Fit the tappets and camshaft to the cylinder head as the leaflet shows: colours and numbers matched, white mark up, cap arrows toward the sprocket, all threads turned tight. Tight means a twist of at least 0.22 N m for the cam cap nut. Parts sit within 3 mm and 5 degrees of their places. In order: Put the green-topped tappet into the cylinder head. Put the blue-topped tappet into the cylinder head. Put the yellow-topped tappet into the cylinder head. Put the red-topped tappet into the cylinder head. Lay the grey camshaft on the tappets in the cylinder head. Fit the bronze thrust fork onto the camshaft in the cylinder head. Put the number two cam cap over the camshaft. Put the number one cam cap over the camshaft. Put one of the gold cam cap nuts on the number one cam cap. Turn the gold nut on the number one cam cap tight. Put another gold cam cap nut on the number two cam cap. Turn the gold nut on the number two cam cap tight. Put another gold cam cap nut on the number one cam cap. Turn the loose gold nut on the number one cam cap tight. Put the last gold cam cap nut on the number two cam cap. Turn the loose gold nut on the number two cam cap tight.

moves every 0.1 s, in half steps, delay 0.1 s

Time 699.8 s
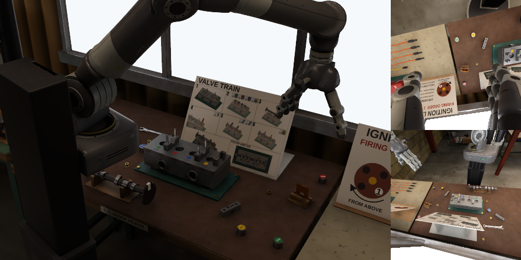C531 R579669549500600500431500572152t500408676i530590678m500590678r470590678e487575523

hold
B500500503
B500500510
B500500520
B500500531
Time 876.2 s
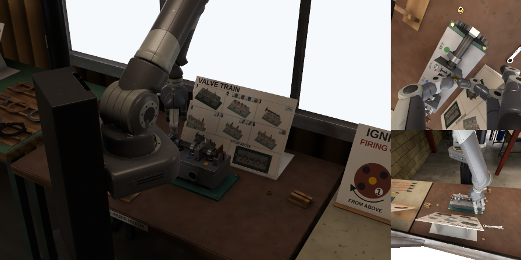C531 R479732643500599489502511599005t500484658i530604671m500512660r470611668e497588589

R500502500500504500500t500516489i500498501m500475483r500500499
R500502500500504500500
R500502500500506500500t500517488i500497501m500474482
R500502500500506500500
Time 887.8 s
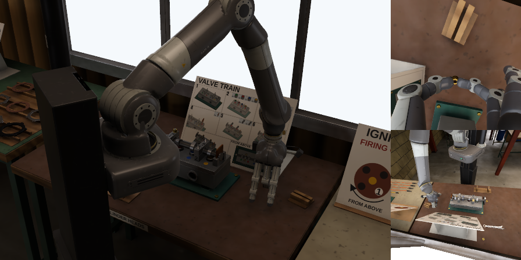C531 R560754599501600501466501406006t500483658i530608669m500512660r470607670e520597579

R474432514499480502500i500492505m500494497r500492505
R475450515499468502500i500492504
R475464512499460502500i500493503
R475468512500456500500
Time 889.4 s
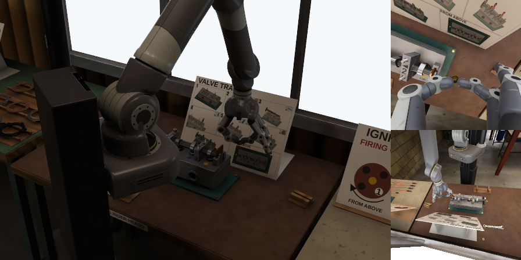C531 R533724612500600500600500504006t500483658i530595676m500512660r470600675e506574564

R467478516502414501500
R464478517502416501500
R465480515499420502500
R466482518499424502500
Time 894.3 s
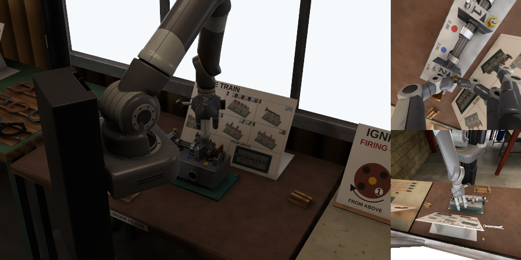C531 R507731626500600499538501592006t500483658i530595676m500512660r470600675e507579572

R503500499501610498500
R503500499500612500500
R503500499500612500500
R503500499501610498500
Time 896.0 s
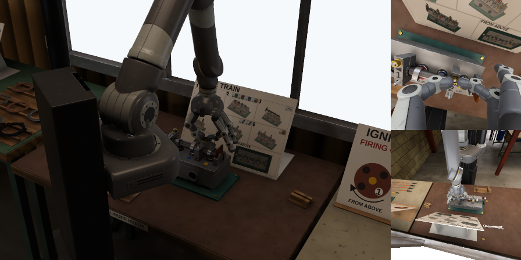C531 R508731625497600499600503497010t500481658i530595676m500514660r470600675e497577578

R501500503500408507500e552516480
R499500502497408508500t500499500i500514492m500502500r500512493
R501500503496408507500i500517491r500515491
R499500502496408507500t500501500i500517490m500501500r500514491
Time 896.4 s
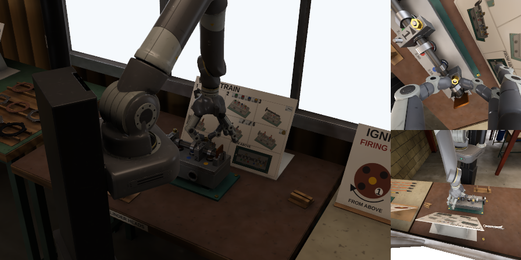C531 R508731625494600495583508556015t500479658i530602673m500517660r470606672e506581575

R499500502496406502500i500514490r500509493
R498500499497406501500i500507494r500506495
R497500501500408500500i500508494r500505496
R497500501500414500500i500506495r500506495
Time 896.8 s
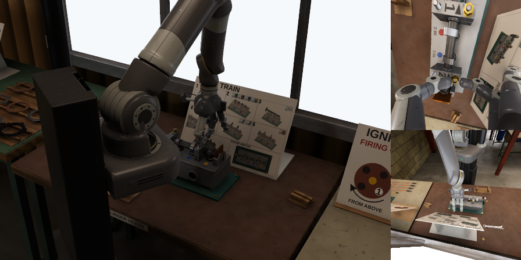C531 R507732626498599490517510598015t500480658i530615665m500518660r470616665e509583575

R498500499500448500500
R500500500500482500500i500505496r500505496
R500500500r500505496
Ri500505496
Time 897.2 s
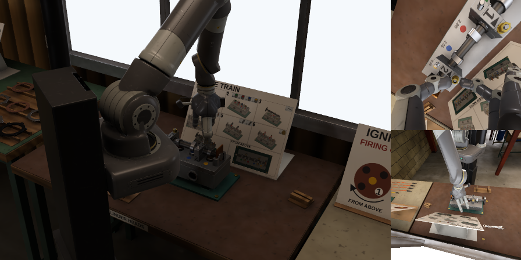C531 R507732626501599490492510599015t500480658i530619662m500518660r470620661e509583575

Rt500504500i500505495m500496500r500504496
R499500502500494500500t500505500m500495500
R499500502500488500500t500505500m500495500r500502498
R499500502500494500500t500499500m500495500
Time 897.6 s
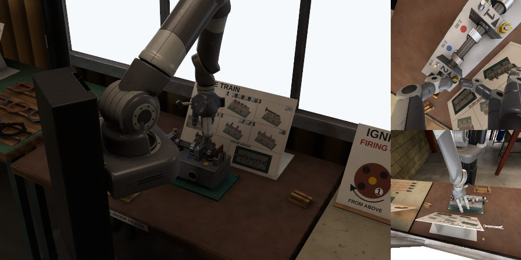C531 R507732626501599490488511599008t500483658i530620661m500513660r470624657e509583575

R499500502500502500500m500495500
R499500502500506500500t500501499m500499499
R500500500500506500500t500504498i500503497m500497498r500496504
R501500498500508500500i500501500r500493506
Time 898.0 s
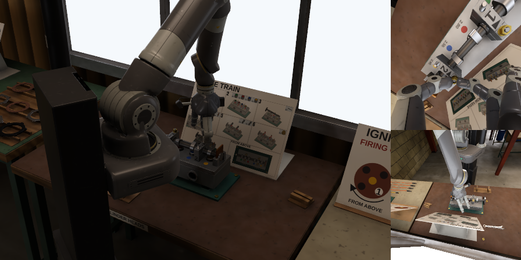C531 R507731626501599490490511599007t500482658i530619662m500511660r470625657e509583575

R500500500500518500500t500504498i500499501m500497498r500493506
R503502499500554500500t500504498i500499501m500496498r500495504e503502499
R503502499500592500500t500505498i500496503m500495497r500493505
R503500499500608500500i500495504m500494497r500493505
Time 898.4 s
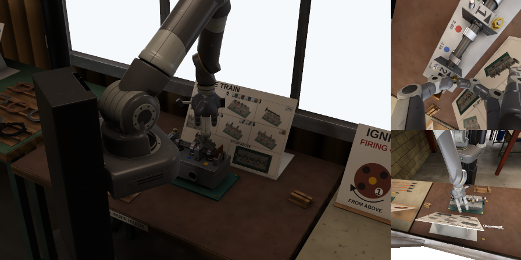C531 R507731626498599490520511597006t500483658i530618663m500512660r470618663e509583575

R504500498500610500500t500506498i500495504m500493497r500492506
R502502497500610500500t500506497i500494504m500492496r500492505
R502502497500610500500r500492505
R502502497500610500500
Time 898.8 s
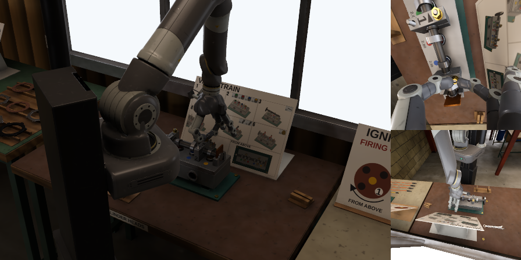C531 R508731626490599496591511540006t500483658i530610669m500512660r470606671e506580575

R501502496499608497500i500494504r500494503e477484501
R499502497499608497500i500493504r500494503
R499502497500602500500
R499502497500562500500r500495502
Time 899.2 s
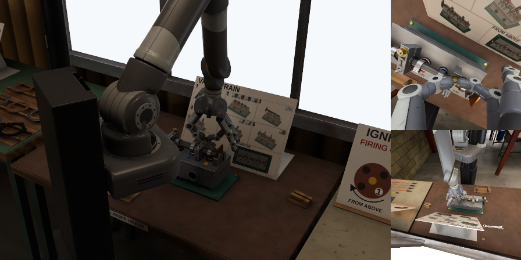C531 R508731625490599503594510469006t500483658i530604672m500512660r470600674e500577575

R498502499500520500500i500496502r500495502
hold
Ri500496502
Rt500504498i500498501m500493497
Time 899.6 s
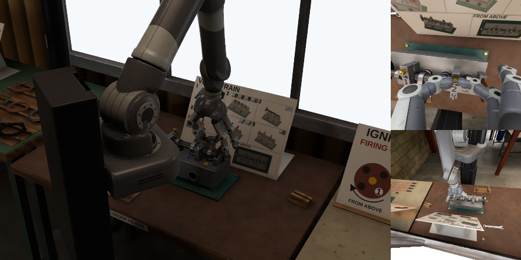C531 R508731625491599505587510452006t500483658i530599675m500512660r470595676e499576575

R500502500500500500500t500501499i500501500m500498499
R500502500500494500500t500499500i500502499m500501500r500501500
R499502502498456499500t500498500m500502500
R499500502498412499500t500496500m500504500
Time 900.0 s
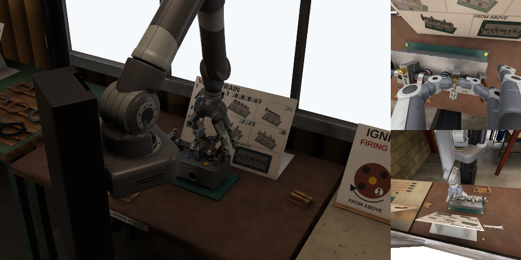C531 R508732625491600503593510464007t500482658i530600674m500513660r470596676e500577575

R498500503499392502500t500496500m500504500
R499500502499388502500t500498500
R501500503500388500500i500502499m500502500r500501499
R499500502500388500500i500511493m500502500r500512493
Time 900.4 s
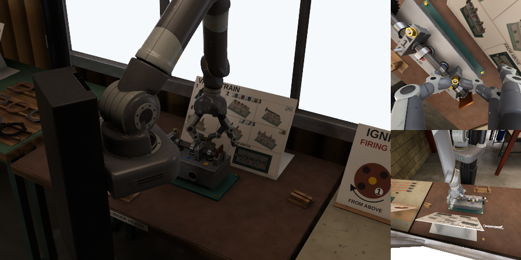C531 R507732625491599495589510545014t500479658i530601674m500517660r470597676e506580575

R499500502499388502500i500515490r500517490
R499500502499388502500i500516489r500516490e518514498
R497500501500388500500i500514490r500515490
R497500501500396500500i500509493r500512491
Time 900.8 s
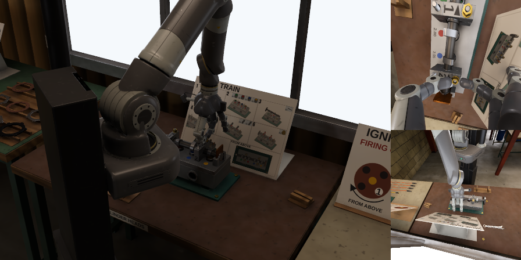C531 R507732626498599490513510599016t500479658i530621661m500518660r470618663e510583574

R497500501498436499500i500505495r500509493
R500500500498478499500i500503497
hold
Rr500501499
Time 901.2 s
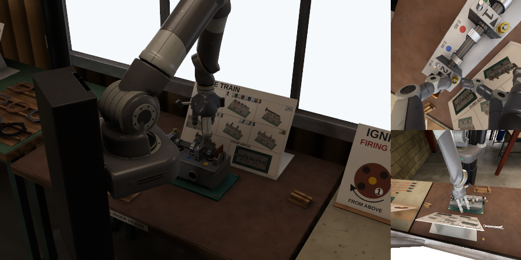C531 R507732626501599489494511599016t500479658i530624657m500518660r470624658e510583575

Rt500504500m500496500r500501499
R500500500500504500500t500505500m500495500
R499500502502508501500t500505500
R499500502502504501500t500504500m500495500
R500500500500496500500t500499500m500495500
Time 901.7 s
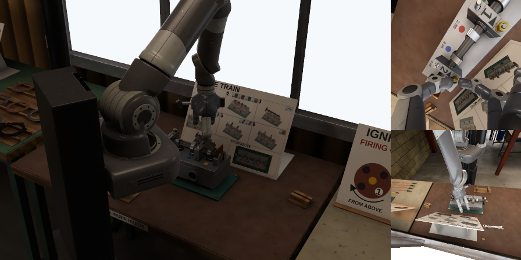C531 R507731626500599489497511599008t500483658i530625657m500514660r470625657e510583574

R499502502500498500500m500495500
R501502503500504500500t500501499i500499501m500498499r500499501
R501502498500508500500t500504498i500495504m500497498r500495504
R501502498500518500500i500493506m500498498r500493506
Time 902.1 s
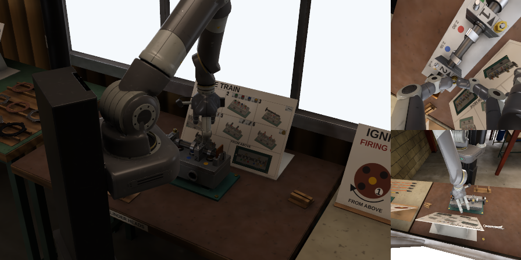C531 R507731626500599489498511599006t500482658i530624657m500511660r470624657e510583575

R501502498500552500500t500505498i500492506m500496498r500493506
R503502499500588500500i500493505r500492506
R503502499500606500500i500493505e497496498
R503502499500608500500i500495504m500494497r500495504
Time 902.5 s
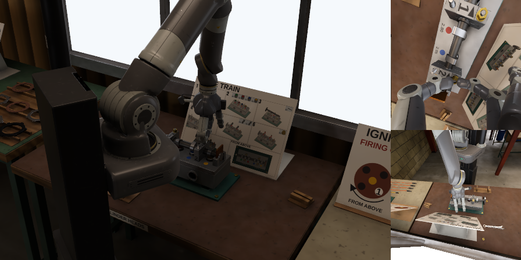C531 R507732626495599490544511589006t500483658i530615664m500512660r470615665e509583574

R502502497500608500500t500505498i500494504r500493504
R502502497500608500500i500492505m500493496r500493504
R501502496500608500500t500506497i500492505m500492496r500495503
R501502496501608498500i500492505r500492505
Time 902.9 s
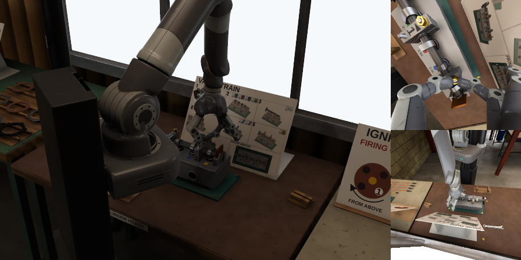C531 R508732625489599498598511518006t500483658i530606670m500512660r470607670e505580574

R499502497498606499500i500492504m500491495r500492505
R498502496498598499500i500492504e474486506
R499502497500562500500
hold
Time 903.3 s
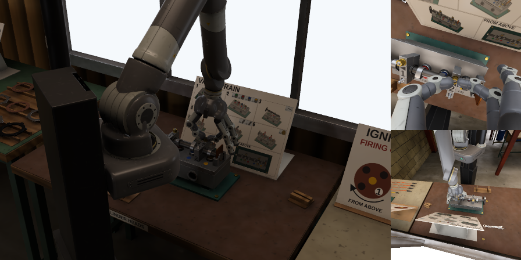C531 R508732625491599505589510455006t500483658i530598675m500512660r470600674e500577575

R498502499500502500500
Ri500498501r500498500
Rt500505498m500493497r500499500
R498502499500500500500t500502499i500499500m500498499
R498502499500494500500t500499500i500501499m500501500r500502500
